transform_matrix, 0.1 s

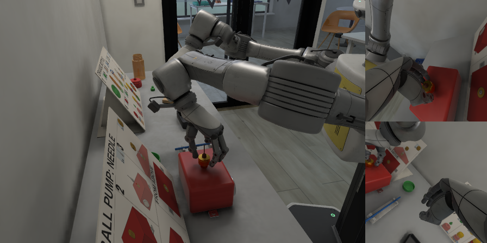R 651 9 203, 0 0 -100, 76 64 0, 22, tips 15 32 134, 25 69 136, 6 70 135, -11 44 71. L 542 279 116, 0 0 -100, 94 -34 0, 38, tips 14 -24 134, 26 -77 135, 6 -77 135, -11 -43 71. Base. Camera 490 853 546, 16 -86 -48, -99 -17 -3
right matrix: -0.645 0.765 0.002 0.651 0.765 0.645 0.001 0.009 -0.001 0.002 -1.000 0.203; gripper: 0.022; thumb: 0.015 0.032 0.134; index: 0.025 0.069 0.136; middle: 0.006 0.070 0.135; ring: -0.011 0.044 0.071
left matrix: 0.341 0.940 0.001 0.542 0.940 -0.341 0.001 0.279 0.001 0.001 -1.000 0.116; gripper: 0.038; thumb: 0.014 -0.024 0.134; index: 0.026 -0.077 0.135; middle: 0.006 -0.077 0.135; ring: -0.011 -0.043 0.071
base: 0.000 0.000 0.000

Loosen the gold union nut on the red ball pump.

right matrix: -0.645 0.765 0.002 0.651 0.765 0.645 0.000 0.009 -0.001 0.002 -1.000 0.203; ring: -0.011 0.044 0.072
left matrix: 0.333 0.943 0.000 0.542 0.943 -0.333 0.000 0.279 0.000 0.000 -1.000 0.116; gripper: 0.024; thumb: 0.016 -0.032 0.134; index: 0.026 -0.070 0.135; middle: 0.006 -0.071 0.135; ring: -0.011 -0.044 0.070
